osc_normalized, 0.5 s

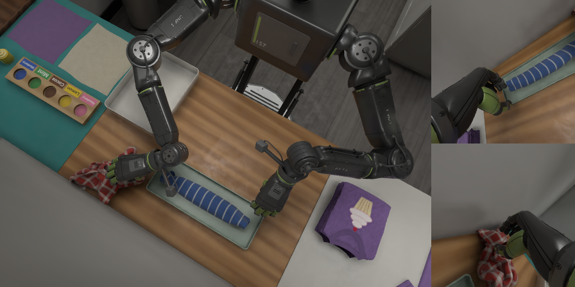R 673 -210 917, 33 -33 -88, 60 -65 47, 33, tips 15 23 124, 21 70 125, 4 71 125, -12 71 121, -28 72 110. L 500 186 951, 1 -7 -100, -100 -2 -1, 32, tips 15 -23 124, 21 -70 125, 4 -71 125, -13 -71 122, -28 -73 109. Base. Camera 658 96 1820, -26 -12 -96, -51 86 3

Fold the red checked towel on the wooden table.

[0.016, -0.021, -0.007, -0.032, -0.042, -0.044, 0.32, 0.000, 0.000, 0.000, 0.000, 0.000, 0.000, 0.000, 0.000, 0.000, 0.000, 0.000, 0.000, 0.000, 0.000, 0.000, 0.000, 0.002, -0.001, 0.000, 0.000, 0.000, 0.33, 0.000, 0.000, 0.000, 0.000, 0.000, 0.000, 0.000, 0.000, 0.000, 0.000, 0.000, 0.000, 0.000, 0.000, 0.000, 0.000, 0.000, 0.000]
